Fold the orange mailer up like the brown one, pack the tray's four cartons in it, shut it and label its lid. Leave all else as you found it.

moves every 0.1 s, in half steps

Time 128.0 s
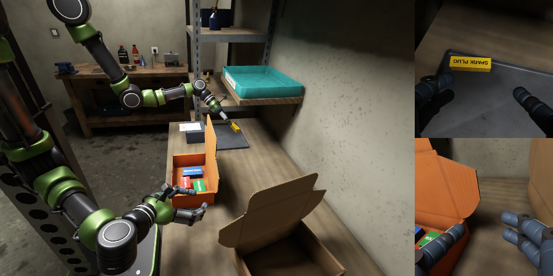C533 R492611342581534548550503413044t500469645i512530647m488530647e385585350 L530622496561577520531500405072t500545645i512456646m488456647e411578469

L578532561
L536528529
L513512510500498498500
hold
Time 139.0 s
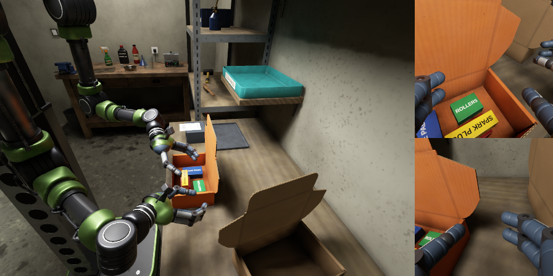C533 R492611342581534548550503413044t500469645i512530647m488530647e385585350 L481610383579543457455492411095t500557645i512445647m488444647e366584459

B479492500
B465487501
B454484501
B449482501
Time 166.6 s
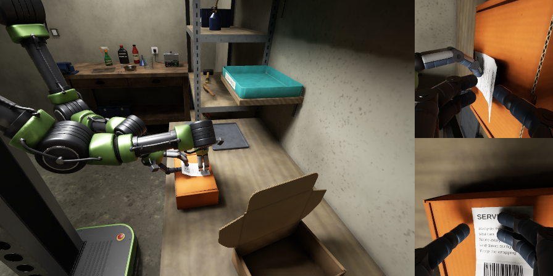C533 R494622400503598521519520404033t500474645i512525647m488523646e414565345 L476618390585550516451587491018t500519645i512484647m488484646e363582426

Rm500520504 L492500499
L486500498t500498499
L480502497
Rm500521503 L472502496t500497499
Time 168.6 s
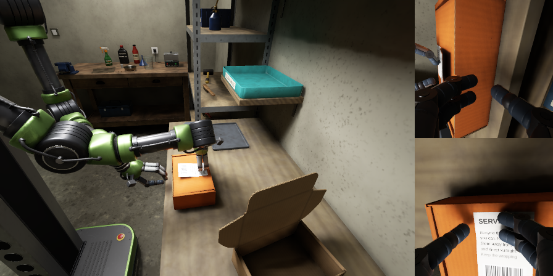C533 R494622400503598521519520404034t500474645i512525647m488525646e414565345 L455633386584552516448585490017t500517646i512484647m488484646e350585432

Ri500507501 L506502499
hold
Ri500507501
hold
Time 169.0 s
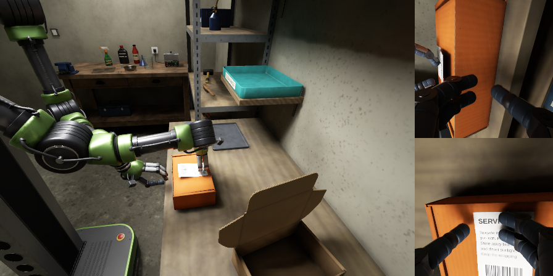C533 R494622400503598520519520404035t500474645i512526647m488525646e414565345 L455633386584552516448585490017t500517646i512484647m488484646e350585432

Ri500506501
Ri500505501
L504502501
L508508501500502502500
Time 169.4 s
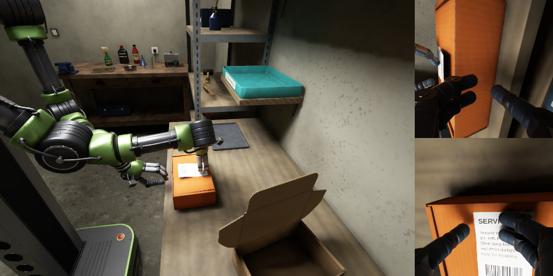C533 R494622400503598520519520404035t500474645i512527647m488525646e414565345 L456633386584552516448585490017t500517646i512484647m488484646e350585432

L514514504
R498524498i500504501 L516514504
R498520498 L518510504
R498516498 L518504502
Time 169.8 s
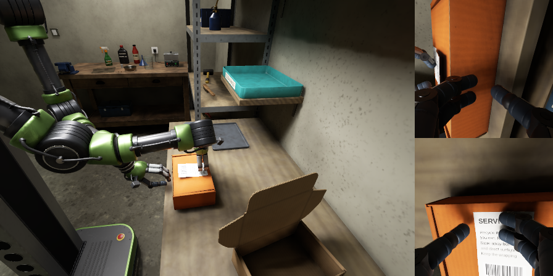C533 R494622400502598520519520404035t500474645i512527647m488525647e414565345 L458635387583553515448585490017t500517646i512484647m488484646e351585431

R496514499i500503501 L516502502
R486514498i500502501
R473514494502500498500i500499500 L504500501
R449516489i500496499m500518503
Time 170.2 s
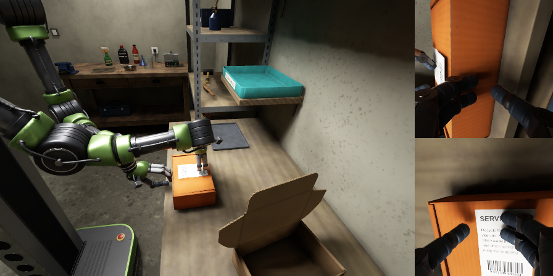C533 R492621400504598521519520404037t500474645i512529648m488528648e412566345 L460635387583553515448585491015t500517646i512485646m488485646e352585430

R431518486m500517502 Lm500499501
R419518487502500500500m500515502 Li500498501
R419518487m500513502 Lm500498501
R427518488504500501500m500511502 Li500497501m500498501
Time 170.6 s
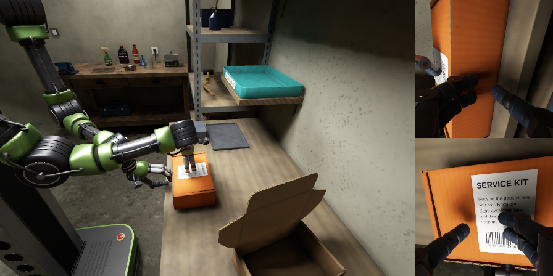C533 R480621398505598521519519404038t500474645i512526647m488532649e401574342 L460635387583553515448585491016t500517646i512485646m488485646e352585430

R443516490504500501500m500509501
R461508493502500498500m500508501
R477498493503500496500m500506501 L500498500i500497501m500497501
R487478492503500494500m500504501 L486494498
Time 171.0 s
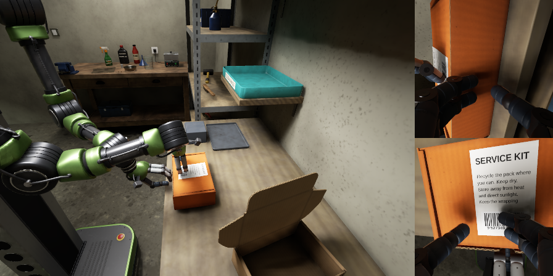C533 R474621397506597521520520404039t500474645i512526647m488534649e393578340 L460635387583553515448585491016t500517646i512484646m488484646e352585430

R493460491505500493500m500502500 L474490496i500496501
R497462494m500495499 L474490496i500498501
R496478497m500491498 Li500501500m500501500
Rm500491498 L492498499
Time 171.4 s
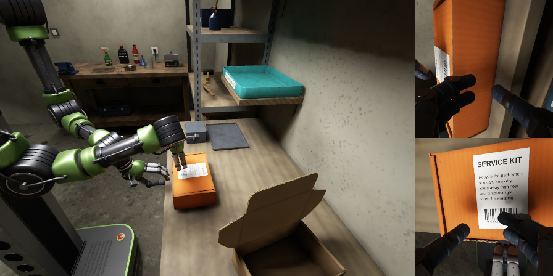C533 R474616396509597523521521404037t500474645i512526647m488530648e391579339 L456634387583553515448585491018t500517646i512482647m488482647e350585432

Li500502499
hold
hold
hold
L496498499
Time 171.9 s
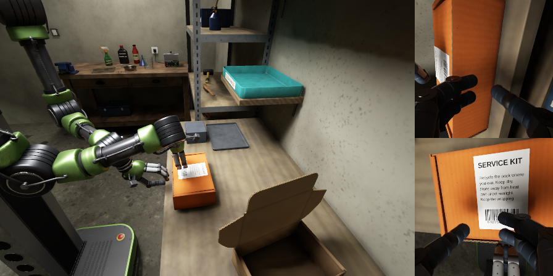C533 R474616396509597523521521404035t500474645i512526647m488526647e391579339 L456634386583553515448585491017t500517646i512484646m488483647e350585432

R496498499 L494498501
L494498501
hold
hold
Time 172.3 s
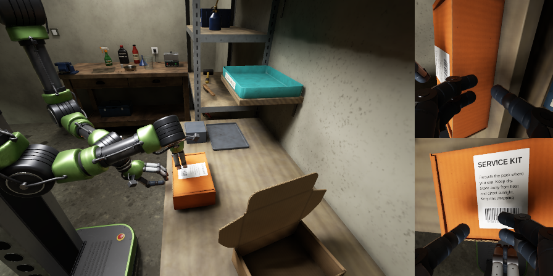C533 R474616396509597523521521404035t500474645i512526647m488526647e391579339 L456634387583553515448585491017t500517646i512484646m488483647e350585432

R497476475501500494500t500497501i500502500m500502500 L486482512t500502500i500498500m500498500
R497452451502502488500t500493501i500507500m500507500 L474464525t500509500i500491500m500492500
R495434433502502484500t500493500 L465450535i500492500
R494430428502500482500 L463448537
